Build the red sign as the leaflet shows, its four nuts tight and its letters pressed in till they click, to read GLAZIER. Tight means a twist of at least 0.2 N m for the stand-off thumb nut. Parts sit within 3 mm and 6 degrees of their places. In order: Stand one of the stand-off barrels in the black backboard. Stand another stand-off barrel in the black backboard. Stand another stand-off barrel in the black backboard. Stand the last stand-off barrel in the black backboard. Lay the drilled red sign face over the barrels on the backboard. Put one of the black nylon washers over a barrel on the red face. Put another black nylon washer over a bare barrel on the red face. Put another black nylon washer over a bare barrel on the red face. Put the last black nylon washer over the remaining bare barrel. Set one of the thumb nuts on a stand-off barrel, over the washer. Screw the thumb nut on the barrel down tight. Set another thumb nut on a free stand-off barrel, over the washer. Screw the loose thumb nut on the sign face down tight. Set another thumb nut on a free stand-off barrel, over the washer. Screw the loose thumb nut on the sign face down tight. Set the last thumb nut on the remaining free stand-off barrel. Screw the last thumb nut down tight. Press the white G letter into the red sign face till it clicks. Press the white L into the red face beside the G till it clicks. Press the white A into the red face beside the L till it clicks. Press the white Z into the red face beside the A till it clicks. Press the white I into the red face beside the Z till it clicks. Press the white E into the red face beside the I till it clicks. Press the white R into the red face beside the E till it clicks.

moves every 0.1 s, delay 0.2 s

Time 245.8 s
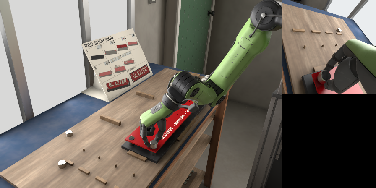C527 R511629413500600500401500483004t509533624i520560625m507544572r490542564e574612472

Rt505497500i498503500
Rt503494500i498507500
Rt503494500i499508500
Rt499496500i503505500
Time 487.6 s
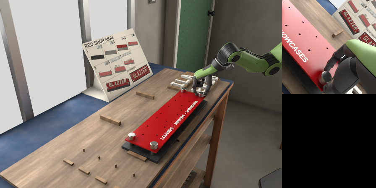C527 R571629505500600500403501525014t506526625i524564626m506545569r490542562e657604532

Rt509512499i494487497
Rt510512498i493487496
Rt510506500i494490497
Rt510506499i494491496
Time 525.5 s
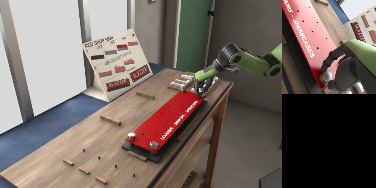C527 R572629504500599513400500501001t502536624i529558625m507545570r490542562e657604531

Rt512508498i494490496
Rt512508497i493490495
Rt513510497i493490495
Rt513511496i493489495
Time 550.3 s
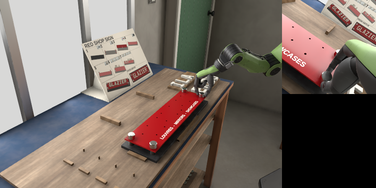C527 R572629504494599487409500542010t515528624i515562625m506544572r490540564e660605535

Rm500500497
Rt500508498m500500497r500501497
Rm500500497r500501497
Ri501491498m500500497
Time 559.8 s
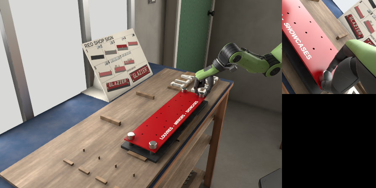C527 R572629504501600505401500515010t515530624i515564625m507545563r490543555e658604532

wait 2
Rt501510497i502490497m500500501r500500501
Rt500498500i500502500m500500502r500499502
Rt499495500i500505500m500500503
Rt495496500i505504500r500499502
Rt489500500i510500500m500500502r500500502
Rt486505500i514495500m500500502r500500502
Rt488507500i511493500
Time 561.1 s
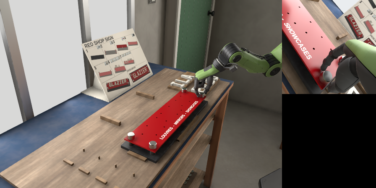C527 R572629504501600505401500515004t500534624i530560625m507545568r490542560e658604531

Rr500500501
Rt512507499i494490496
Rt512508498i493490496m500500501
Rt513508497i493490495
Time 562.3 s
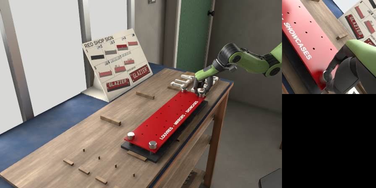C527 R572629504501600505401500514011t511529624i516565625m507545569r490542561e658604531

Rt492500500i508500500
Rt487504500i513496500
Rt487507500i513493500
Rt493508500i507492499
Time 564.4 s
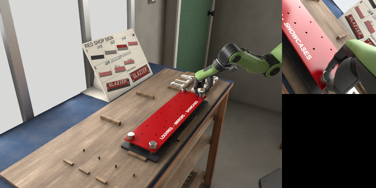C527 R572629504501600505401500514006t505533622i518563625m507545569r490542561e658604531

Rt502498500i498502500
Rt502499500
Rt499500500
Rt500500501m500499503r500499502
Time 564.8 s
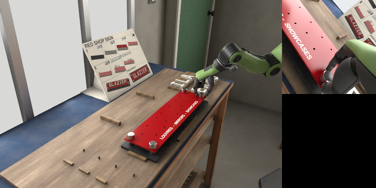C527 R572629503501600505401500515016t513525624i516569625m507545569r490542561e658604531

Rt501500500i499500500m499499505r500499504
Rt502500500r500499504
R500501500498502501500r500499503
R500501501496506501500m500500501
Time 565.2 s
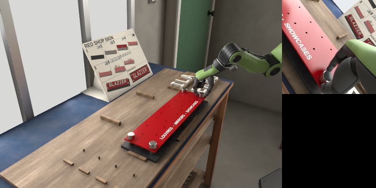C527 R572629504501600505401500515016t514525624i515569625m506544573r490541564e658604531

R500500501494509501500
R500500501493510502500
R501500502493510502500
R501500502493510502500
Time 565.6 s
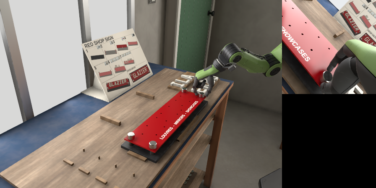C527 R572629504499600497404500527016t515525624i515569625m506544574r490540566e658605533

R501500502493510503500
R501500502492510503500
R501500501494508502500
R501500500497504501500
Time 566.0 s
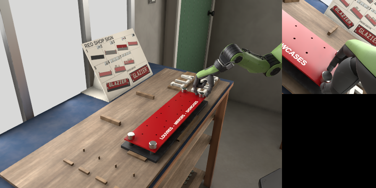C527 R572629504494599488408499539016t515525624i515569625m506544574r490540566e660605534

R500500500
hold
hold
Rt500504500i500496500
hold
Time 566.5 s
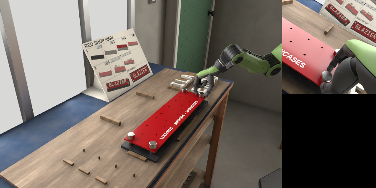C527 R572629504492598484411500545016t515525624i515569625m506544574r490540566e660605535

Rt500504500i500496500
Rt500499500i500496500
Ri500496500
Ri500496500
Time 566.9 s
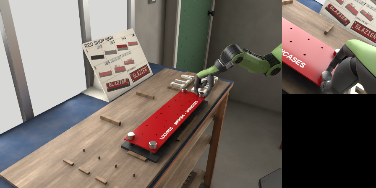C527 R572629504492598484411500545012t515527624i515565625m506544574r490540566e660605535

Rt500503499i500498499
Rt501508498i501494498m500500498r500500498
Rm500500497r500500497
Rm500500497
Rm500500497r500500497
Ri501494498m500500497r500500497
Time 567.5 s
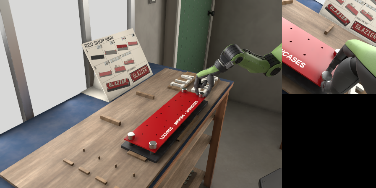C527 R572629504492598484411500545011t515528624i515563625m506544572r490540564e660605535

Rt500507499m500500497
Ri501493498m500500497r500501497
Rm500500497
Rt500508498m500500497r500501497
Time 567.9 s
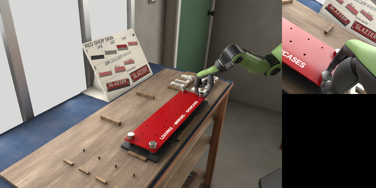C527 R572629504492598484411500545010t515528624i516563625m506544569r490540560e660605535

Ri501492498m500500497
Rm500500497r500501498
Rt500508498m500501498
Rt500509498r500501499
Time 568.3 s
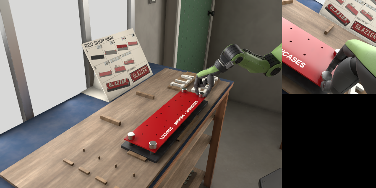C527 R572629504492598484411500545010t515528624i516563625m506544565r490542557e660605535

Ri501491498m500501499
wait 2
Rt501508498i502492498m500500501r500500501
Rt500497500i500504500m500500503r500499502
Rt499495500i501505500r500499503
Rt494497500i506503500m500500503
Rt488501500i511499500r500500502
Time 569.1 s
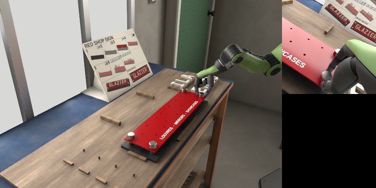C527 R572629504492598484411500545012t515528624i516563625m507545564r490543557e660605535

Rt485506500i513494500m500499502
Rt489508500i509493500r500500502
Rt498509500i502491499m500500502
Rt507512499i495488497
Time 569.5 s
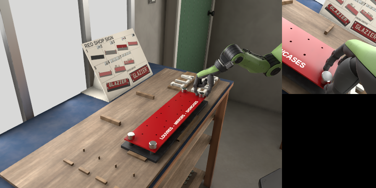C527 R572629504492598484410500545011t501528624i529563625m507545567r490542560e660605535

Rt511513498i493486495
Rt513508499i494489496
Ri494490496m500500501
Rt514506499r500500501
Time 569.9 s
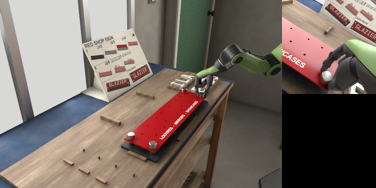C527 R572629504492598484410500545000t500536623i528557625m507545569r490542561e660605535

Rt515507499i494490496
Rt516507498i494490495
Rt517508498i493490495
Rt517508498
Rt516509498i495488496
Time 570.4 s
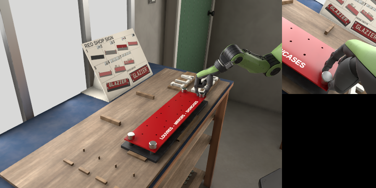C527 R572629504492598484410500544003t502535622i523560625m507545569r490542562e660605535

Ri497488496
Rt512495502i496502500
Rt512492502i498505500
Rt509492501i499505500
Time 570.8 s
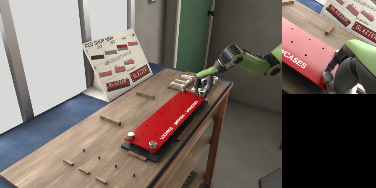C527 R572629504492598484410500544007t506531623i517563626m507545569r490542562e660605535

Rt500496500i503503500
Rt491500500i509500500
Rt486505500i513495500
Rt487508500i512493500
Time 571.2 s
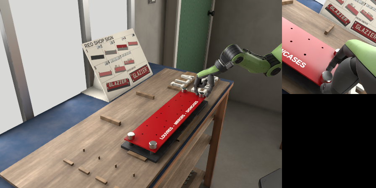C527 R572629504492598484410500544017t511524624i520567626m507545570r490542562e660605535

Rt494509499i505492499
Rt504511499i498490498
Rt510513498i493487496
Rt513509500
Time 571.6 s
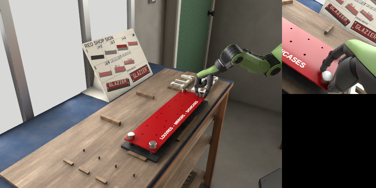C527 R572629504492598484410500545005t499532624i530559625m507545570r490542562e660605535

hold
Rt512506499i494490496
Rt512507498
Rt513507498i493490495
Rt514508498i494490495
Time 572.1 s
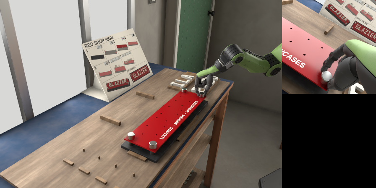C527 R572629504492598484410500544001t502535624i527558625m507545570r490542562e660605535

Rt515508497i494489495
Rt516509497i495489495
Ri496488496
Rt512511498
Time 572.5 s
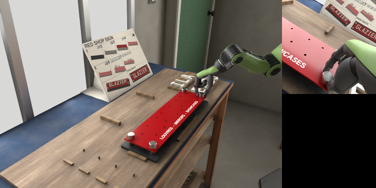C527 R572629504492598484410500544005t504533623i521560625m507545570r490542562e660605535

Rt511505499i499493497
Rt510496501i498502499
Rt510492502i498506500
Rt507494501
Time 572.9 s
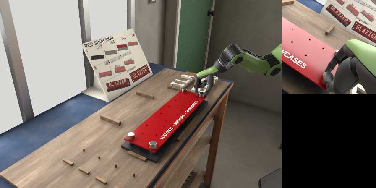C527 R572629503492598484410500544008t505531623i518562625m507545570r490542562e660605535

Rt503497500
hold
Ri499501500
Ri500501500
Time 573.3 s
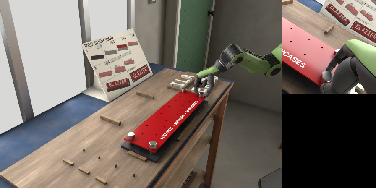C527 R572629504492598484410500545017t514524624i516567625m507545570r490542562e660605535

Ri499501500m500500502r500499502
Rt500501501i499501500r500498504
Rt500499501i499503500m500500502
Rm500500502
hold
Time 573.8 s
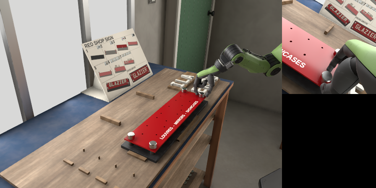C527 R572629504492598484410500545017t515524624i515568625m507545571r490541564e660605535

R500495500502497499500
R500487499506493497500m500499501
R499483498508491497500
R499485498507491497500
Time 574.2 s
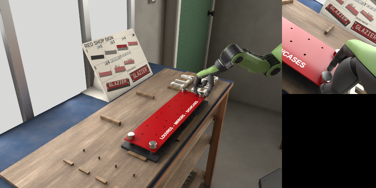C527 R572627504493599487409500542019t515523625i515571625m507545573r490540566e659605534

R500486499507492497500m500500501
R500486499506492498500
R500490499504494499500
R500495500502498499500
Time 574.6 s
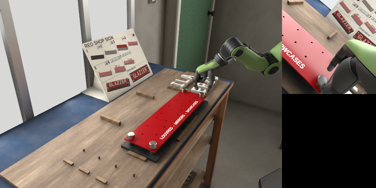C527 R572621504499600497404500529019t514523625i515571625m507544574r490540566e655602532

hold
R500500500
hold
Rt500498500i500502501m499500501
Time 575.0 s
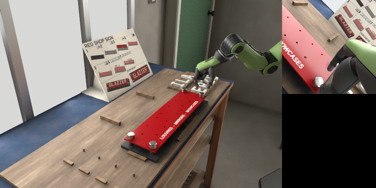C527 R572619504500600500403500526019t514523625i515571625m507544574r490540566e654602532

Rt500490501i500511502m499501512
Rt500478501i503522501m498511534
Rt501473500i507528499m499541547
Rt501475497i506521497m500555535
Ri506513497m502548515
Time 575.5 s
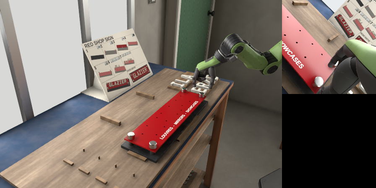C527 R572619504500600500403500526045t514508626i516588627m505548599r490540566e654602532

Rt500493498m502526502
Rm501511500
Ri501503499
hold
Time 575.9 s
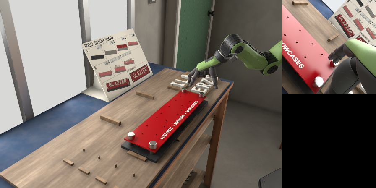C527 R572619504500600500403500526096t515489623i523604625m506604625r490540566e654602532

hold
hold
B498500495
B493500482
B486500465
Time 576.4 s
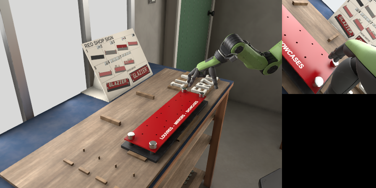C527 R572619505500600500404500527096t515488623i524605625m506606625r490540566e655602532

R502499503 B480501450
B476501439
B474502435
B475502436
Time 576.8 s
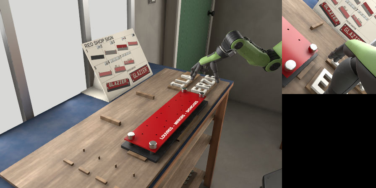C527 R583619532500600500408500540096t515488623i524605625m506606625r490540566e669602548

B477501443
B481501455
B487501468
R499500499 B494500484
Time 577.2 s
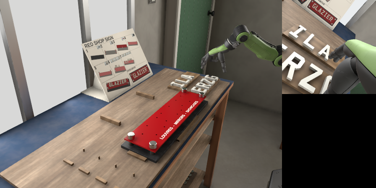C527 R601619561500600500416500554096t515488623i524605625m506606625r490540566e685602561

R498500498
hold
hold
R501500501
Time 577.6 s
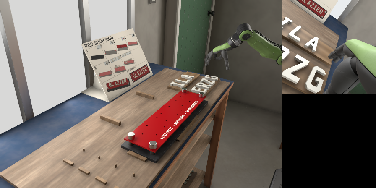C527 R606619567500600500418500557096t515488623i524605625m506606625r490540566e692602565

hold
hold
hold
R492518505t500509501i500495501m500493500
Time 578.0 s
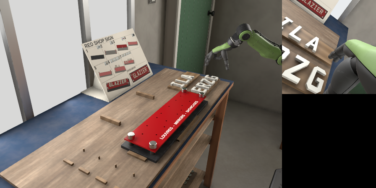C527 R606619567500600500418500557096t515488623i524605625m506606625r490540566e692602565

R487535510500499500500m500489500
R491539508500498500500t500508501i500496500m500495500
R497534503500497501500t500504500i500501499m500495500
R500520500i500503498
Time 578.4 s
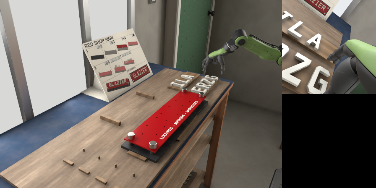C527 R602631570501600500417501556085t515497624i523596627m506597625r490540566e693603565

R501506499500499500500i500504498
hold
hold
Rt500506501i500506499m500498500
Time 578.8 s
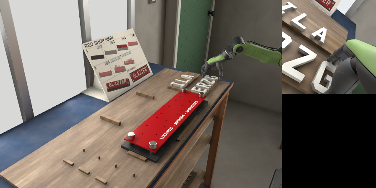C527 R602636570500600500416500554081t515499624i523595627m506595625r490540566e695604564

Rt500504500i501506498m500497500
Rt500505500i501496498m500490500
Rt500503500i500491499m500495500
Rt499504500i500490500m500495500
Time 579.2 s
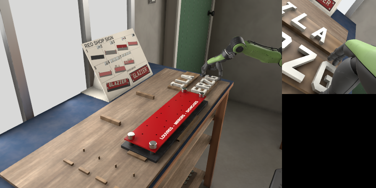C527 R602636570500600500416500554078t515503625i524600626m506593625r490540566e695604564

Ri500501500
Rt500516500i500496501m500492499r500501498
Rt502528497i499490501m500486498r500500497
Rt502533495i499485500m500482496
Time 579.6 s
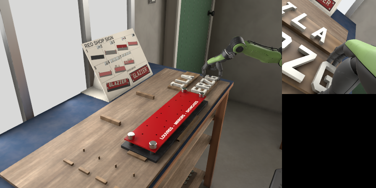C527 R602636570500600500416500554069t515506625i524591626m506588625r490540566e695604564

Ri499488500m500481496r500500497
Ri499486499m499479496r500500497
Rt501529495i499488499m499480496
Rt501528496i499489500m500481497r500501497
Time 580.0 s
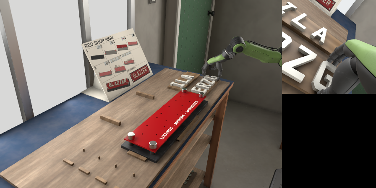C527 R602636570500600500416500554064t516509625i523588626m506588625r490540561e695604564

Rt501526496i500491500m500483497
R500499500t500522497i500493500m500486498r500501497
R500494500t500520498
R500486500501500500500t500519498i500494500m500488498r500501498
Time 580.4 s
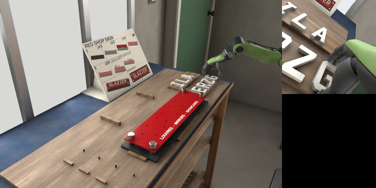C527 R602636570500600500416500554065t516508625i523588626m506587625r490541558e695604564

R499474500501501500500t500517499i500495501m500489499
R497466502501503500500t500516499i500496500r500501499
R488468511500505500500m500488499r500501499
R478476520500506500500t500521498i499493500m500485498
